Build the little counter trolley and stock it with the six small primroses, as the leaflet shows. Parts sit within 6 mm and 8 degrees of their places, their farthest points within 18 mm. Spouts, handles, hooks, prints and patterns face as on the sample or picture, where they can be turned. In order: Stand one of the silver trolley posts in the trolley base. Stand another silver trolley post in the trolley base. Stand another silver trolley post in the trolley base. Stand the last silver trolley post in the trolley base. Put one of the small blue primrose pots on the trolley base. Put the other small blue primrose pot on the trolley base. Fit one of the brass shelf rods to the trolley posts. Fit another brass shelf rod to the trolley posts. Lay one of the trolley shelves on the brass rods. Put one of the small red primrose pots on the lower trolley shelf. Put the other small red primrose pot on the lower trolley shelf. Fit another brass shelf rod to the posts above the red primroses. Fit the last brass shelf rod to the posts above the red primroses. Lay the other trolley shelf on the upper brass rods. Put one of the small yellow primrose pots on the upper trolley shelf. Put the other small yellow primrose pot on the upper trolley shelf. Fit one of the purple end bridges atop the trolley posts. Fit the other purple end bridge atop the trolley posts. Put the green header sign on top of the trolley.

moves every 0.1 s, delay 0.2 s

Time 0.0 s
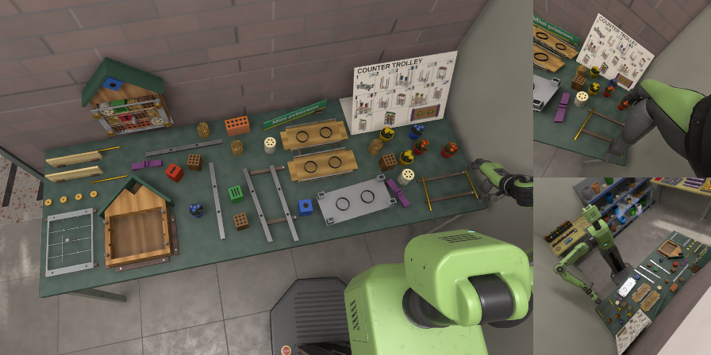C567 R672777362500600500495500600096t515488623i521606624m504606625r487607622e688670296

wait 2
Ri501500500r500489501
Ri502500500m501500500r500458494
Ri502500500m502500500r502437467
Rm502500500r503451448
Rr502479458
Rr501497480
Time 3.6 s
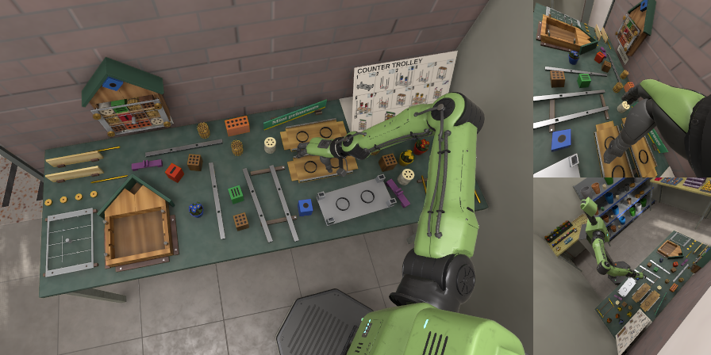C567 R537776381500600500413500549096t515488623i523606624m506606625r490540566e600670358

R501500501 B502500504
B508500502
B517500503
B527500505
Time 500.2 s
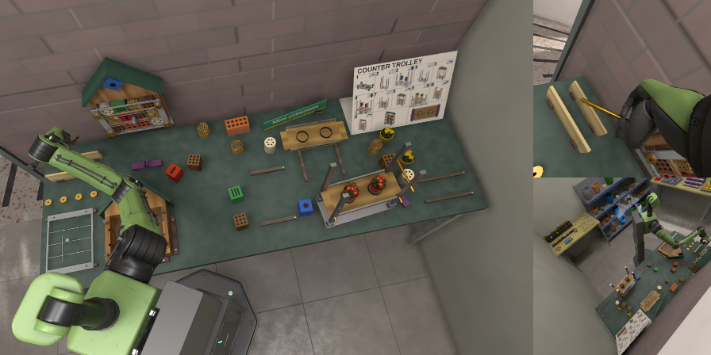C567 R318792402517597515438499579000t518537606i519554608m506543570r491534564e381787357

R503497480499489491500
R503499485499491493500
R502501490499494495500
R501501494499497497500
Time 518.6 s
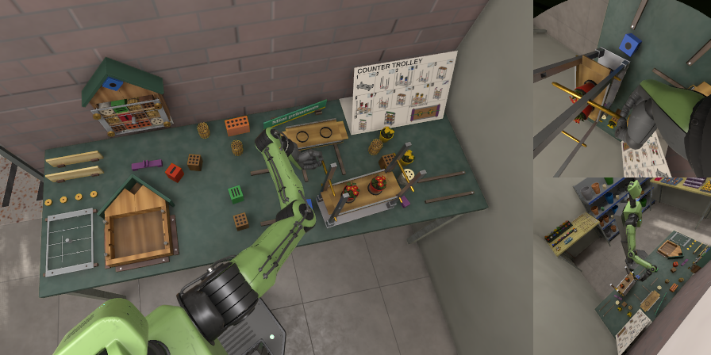C567 R549782386600502506499599487000t518537606i519553609m507543565r490542557e520746322

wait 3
R500500500m500501500r500496502
hold
Rr500496502
hold
hold
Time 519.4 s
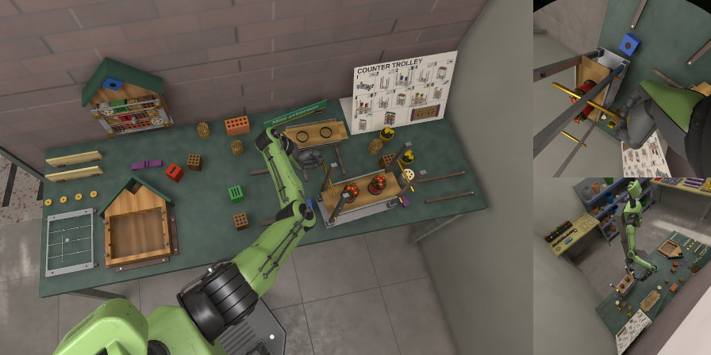C567 R549782386600502506498599487000t518537606i519553609m507545563r490538558e520746323

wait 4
R500499499501499499500
R500499499503499499500
R500498498504499498500
R500498497504499498500
R500498497504498498500
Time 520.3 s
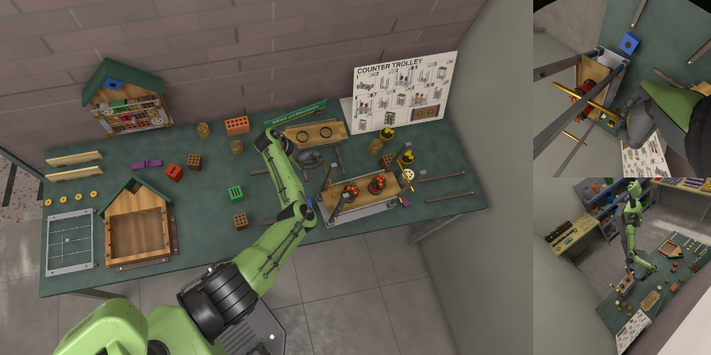C567 R549781386600501507499599489000t518537606i519553609m507545563r490537559e521746322

R500498498504498498500
R500497498504498498500
R500498497503498498500
R500499494503499498500
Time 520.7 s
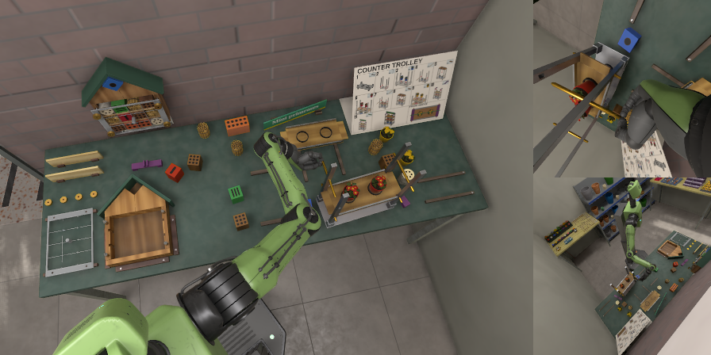C567 R549780385600498509502600495000t518537606i519553609m507545563r490537559e524746320

R502499492502499497500
R503499491501500497500
R502500492501500498500
R501500495
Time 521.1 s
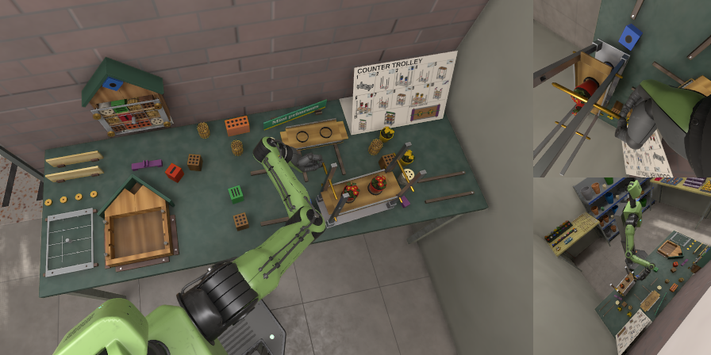C567 R550780383599494511506600499000t518537606i519553609m507545563r490537559e527746317

hold
R501500500500500500500
hold
hold
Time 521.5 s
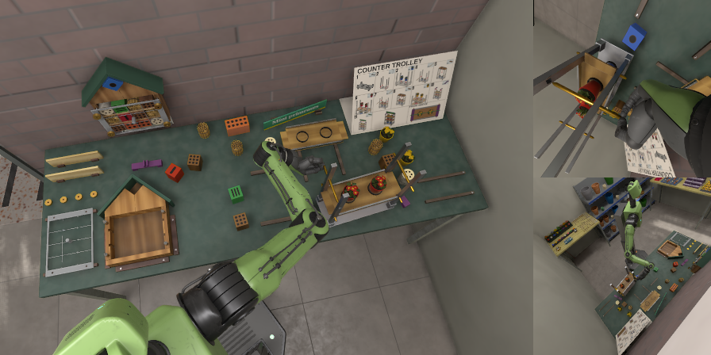C567 R550779381599492511508600500000t518537606i519553609m507545563r490537559e529746316

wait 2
R500500499
R501500497500500499500
R502500496
R502500496500501499500
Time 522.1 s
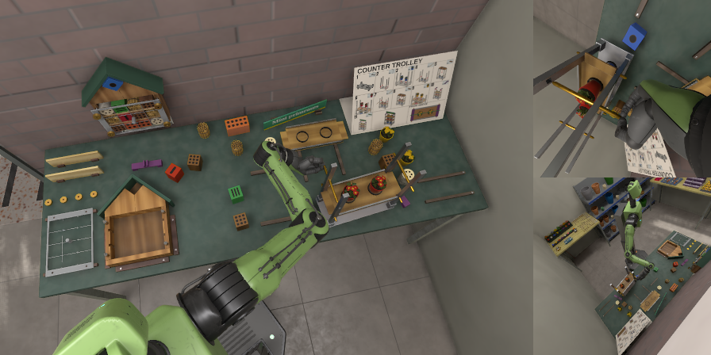C567 R550780381599492511508600500000t518537606i519553609m507545563r490537559e529745315

R501500496
R501500496500500499500
R501500496
R501500497501500499500
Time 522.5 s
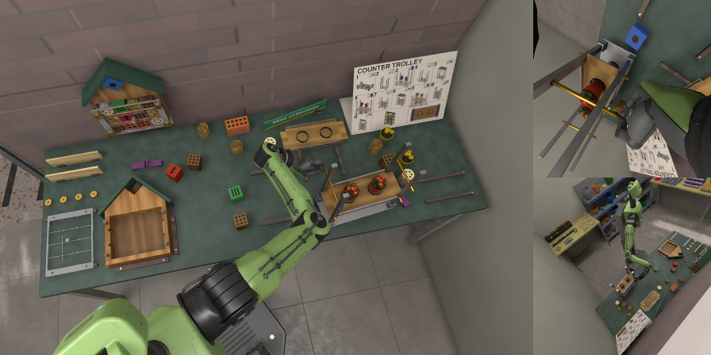C567 R551780379599490510510600500000t518537606i519553609m507545563r490537559e530745315

hold
hold
R500500500
hold
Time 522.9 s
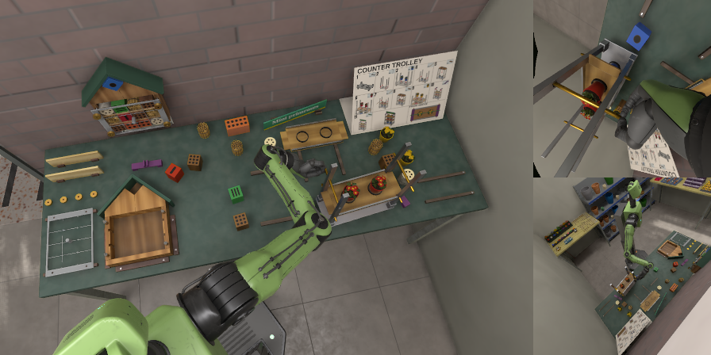C567 R551779378599489510511599501000t518537606i519553609m507545563r490537559e531745314

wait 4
R501500496500500499500
R502500493500500498500
R503500490501500497500
R504500489501500497500
R503500490501500497500
R502500493
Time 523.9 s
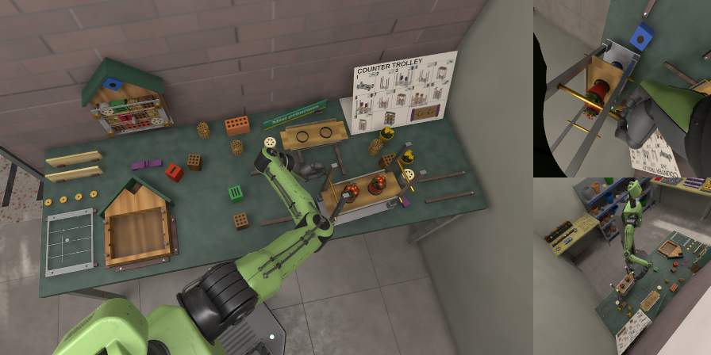C567 R552779375599486510514599501000t518537606i519553609m507545563r490537559e533745312

R501500496
hold
hold
hold
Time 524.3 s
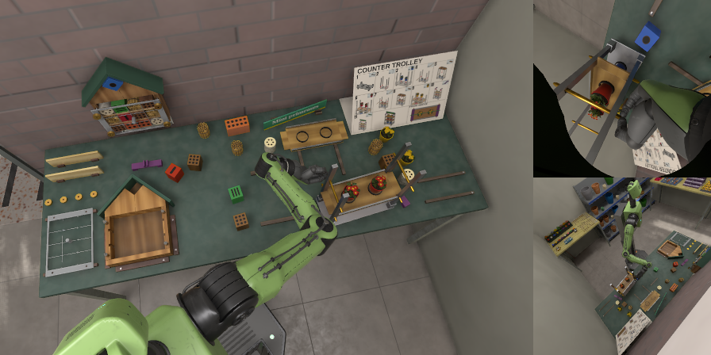C567 R553779372598484510516599502000t518537606i519553609m507545563r490537559e534744311

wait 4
R500500503500500501500
R499500507499500502500
R497500511499501503500
R496500512499501503500
R496500512499501503500
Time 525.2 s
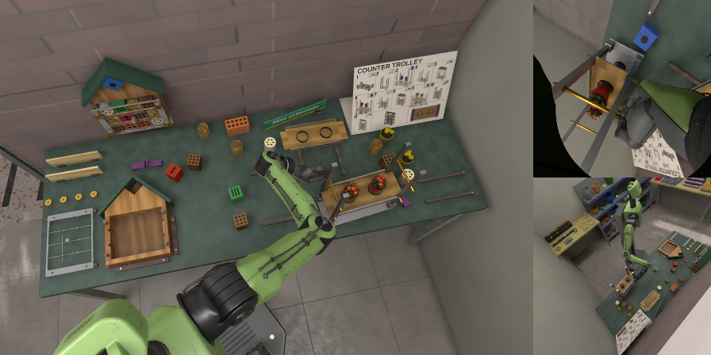C567 R552779375599486509514599501000t518537606i519553609m507545563r490537559e533745312

R496500511499501503500
R496500511498500504500
R496499512498500504500
R496499512499501504500
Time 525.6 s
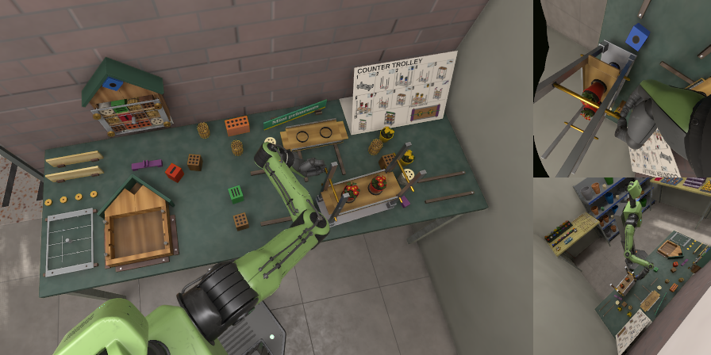C567 R551780380599492508508600499000t518537606i519553609m507545563r490537559e529746316

R496500510499501503500
R498500504
R500500497500500499500
R502500493501500498500
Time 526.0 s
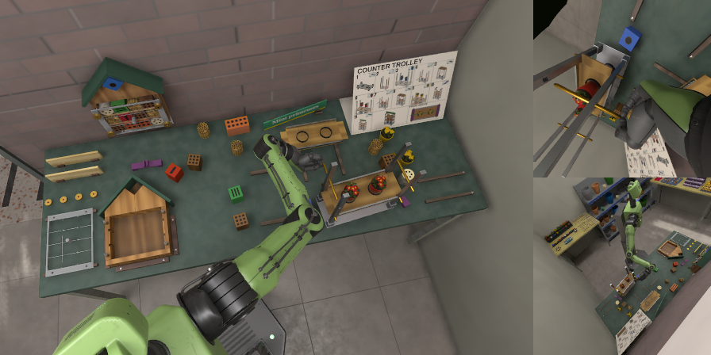C567 R549780384600496507504600497000t518537606i519553609m507545563r490537559e525746319

R502500492501500498500
hold
R501500498500500499500
hold
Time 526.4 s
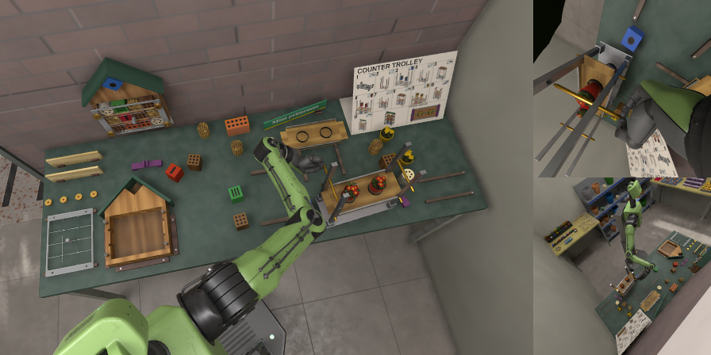C567 R550780381600494507506600498000t518537606i519553609m507545563r490537559e527746317

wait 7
R500500499
R501500498
R502499496500501499500
R502499496500501499500
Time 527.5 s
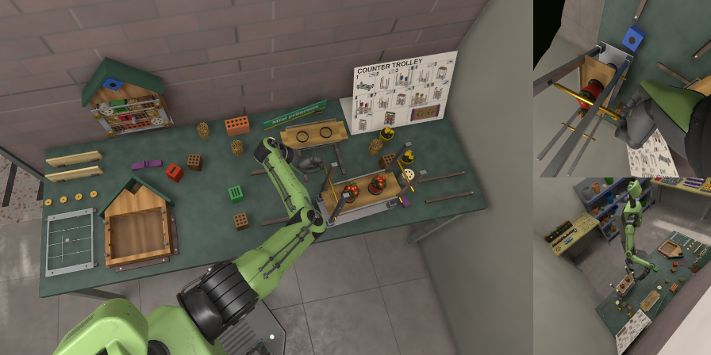C567 R550780381600493507507600498000t518537606i519553609m507545563r490537559e527746317

R501500496
R501500497500500499500
R501500497
hold
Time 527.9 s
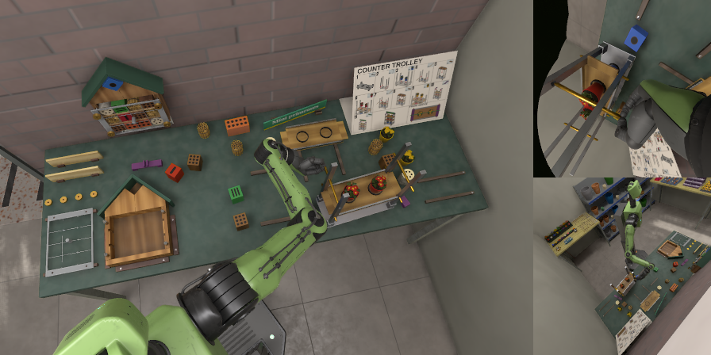C567 R551780379599492506508600498000t518537606i519553609m507545563r490537559e528746316

R500500499
R500500499
hold
R500499499501500500500
hold
R501500499500500500500
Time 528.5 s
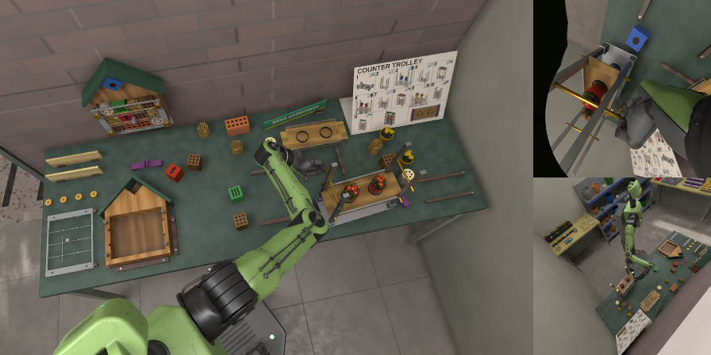C567 R551780379599491506509600498000t518537606i519553609m507545563r490537559e529746316

hold
R500500500
R500500499
R501500496500500499500
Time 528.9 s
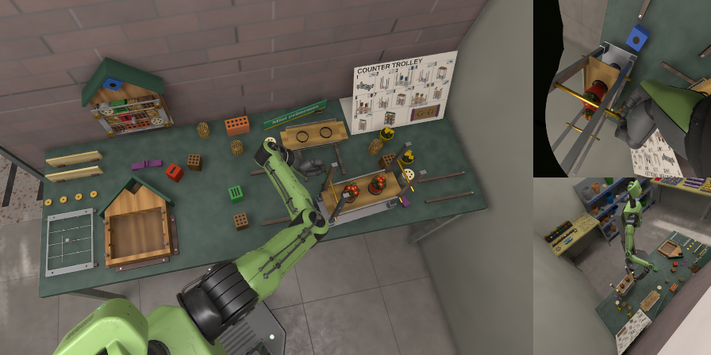C567 R551779378599491506509600498000t518537606i519553609m507545563r490537559e529746316

R502500493499500498500
R503500491500500497500
R504500489501500497500
R504500489501500497500
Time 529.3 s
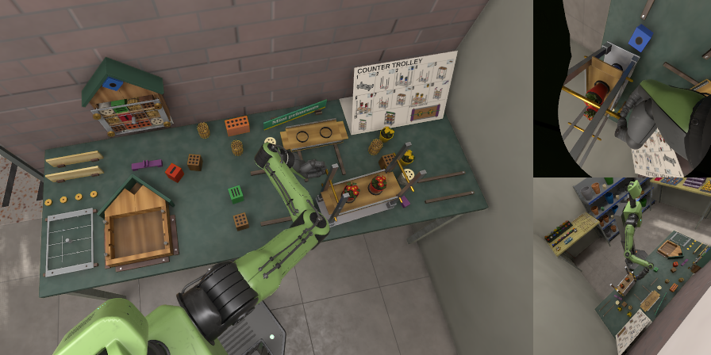C567 R552779376599488506512599498000t518537606i519553609m507545563r490537559e530745314

R502500492500500498500
R501500496500500499500
hold
R501500499
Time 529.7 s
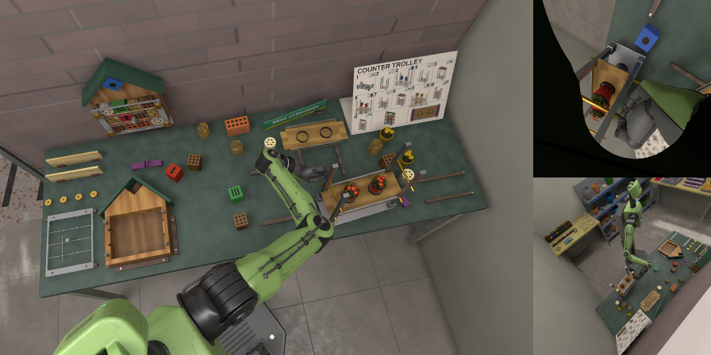C567 R553779373599485506515599498000t518537606i519553609m507545563r490537559e533745312

hold
hold
R500500500
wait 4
R500500499
hold
hold
Rt502516490i503485488
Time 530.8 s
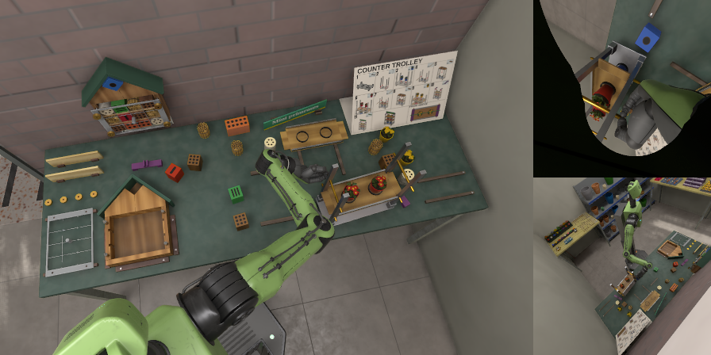C567 R553779373599485506515599498000t518537606i519553609m507545563r490537559e533745312

R500499499t501506497i501494496
Rt500499500i500501500
R501499500500500500500t500498500i500502500
Rt500496500i500503500
Rt500495501i499504500
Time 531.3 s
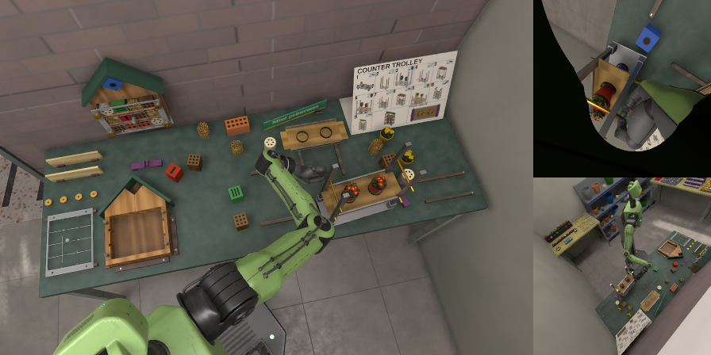C567 R553779372599485506516599498000t518536606i519554609m507545563r490537559e533745312

Rt500494500i499510499m500499505r500501503
R499500500t500497500i499508499m500498507r500501504
R498499504500500501500i500504500m500498508r500502506
R496499510499500503500m500500506
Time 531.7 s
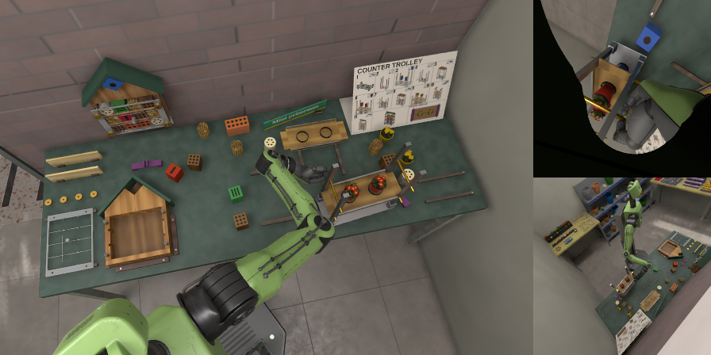C567 R553779373599484506516599498008t518530606i518562608m507544566r490538560e533745312

R495500517498500505500
R492500521498500507500m500500502r500501501
R486499524500502509500
R479498525503505511500
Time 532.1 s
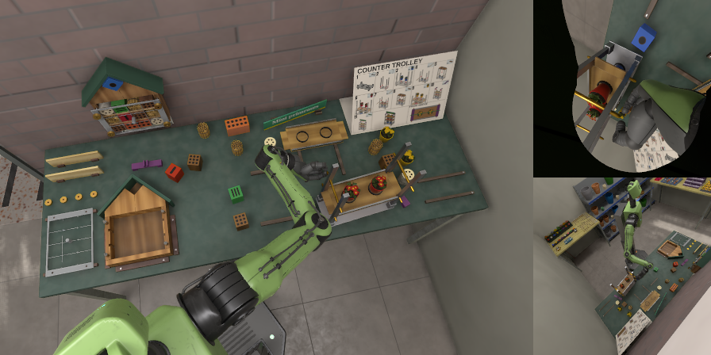C567 R552779378599490506510599497009t518530606i518564608m507544573r490540565e528746316

R471498522507507512500
R467497518509509512500
R466495515510510511500
R465493515511511511500
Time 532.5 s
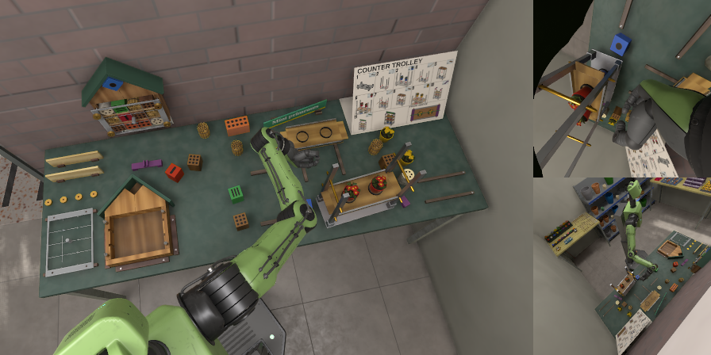C567 R544779387600504499496600501008t518530606i518564608m507543574r490540566e520746323

R465492514511511511500
R465490514510511510500
R465489514509512510500
R465488513509513510500
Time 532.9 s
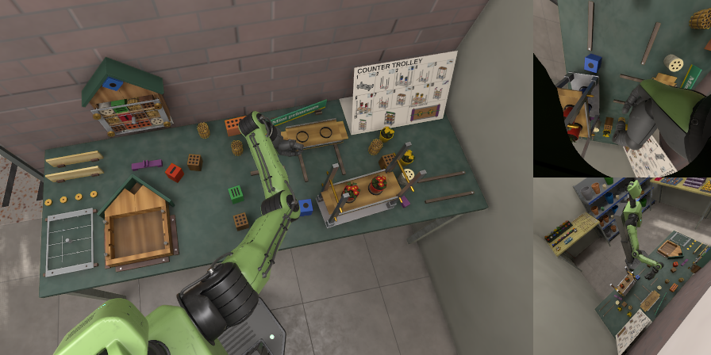C567 R529777393597521485482596519008t518530606i518564608m507543574r490540566e508745330

R466486513509513510500
R466484513509513510500
R467483513508513510500
R468484512507512509500
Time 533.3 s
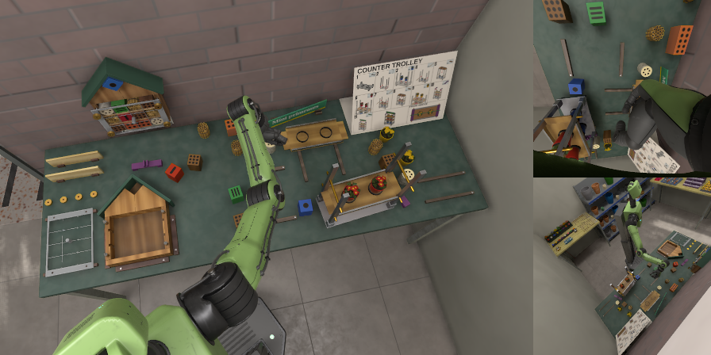C567 R512772399587540471472588538008t518530606i518564608m507543574r490540566e495739339

R474485510506511507500
R479487507505509506500
R486491505503506504500
R492495503502503502500
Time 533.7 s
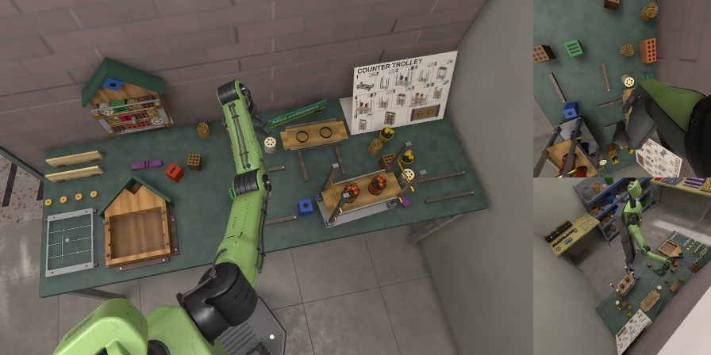C567 R500766403575554461470580552008t518530606i518564608m507543574r490540566e488733344

R496498501501501501500
hold
hold
R500500500
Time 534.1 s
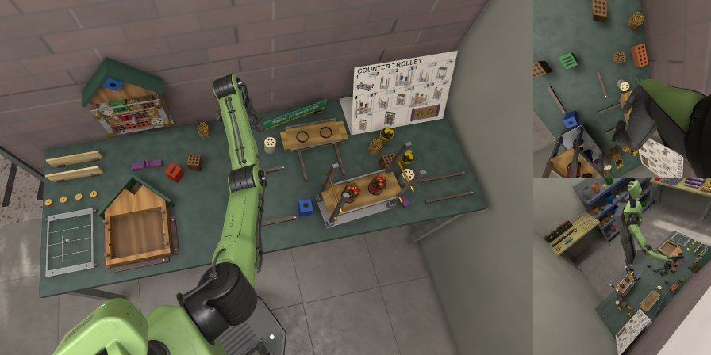C567 R496764405572557460470577556008t518530606i518564608m507543574r490540566e486731345

hold
Rt500495506i499508504m499501505r500500502
Rt500476515i498530508m498513524r500500513
Rt499452511i500548505m497546540r498525542
Rt495445496i504552495m498577529r497562546
Rt497460486i505533491m500572507r497587520
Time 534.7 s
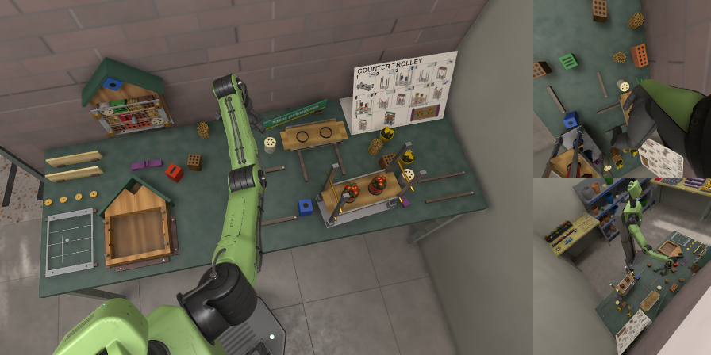C567 R496764405572557460470577555055t518505621i516594617m504558601r489542585e486731345

Rt497481487i503518492r500566496
Rt500494493
Rt501498498m500504498r501509495
R501500500500501500500t501499499 B500500501
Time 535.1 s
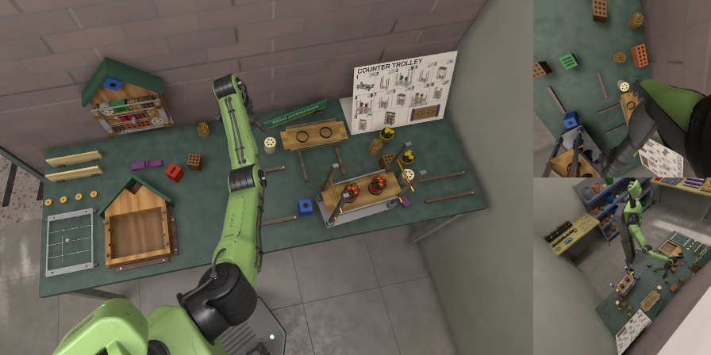C567 R496764405572557460470577555096t514465607i521629607m504629609r487628606e486731345

Rr500501499 B499500504
B497500510
B495500518
B492500526
